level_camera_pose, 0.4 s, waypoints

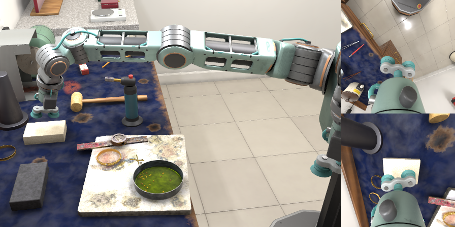R -367 588 934, -30 95 11, 89 24 39, 40. L 257 395 445, 0 100 0, 80 0 -59, 40. Camera 666, 0 53 85, 100 0 0
R408647484470595511589524539040 L564599361500600500580500441040

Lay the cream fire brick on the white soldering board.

R408648482469595511588524540040
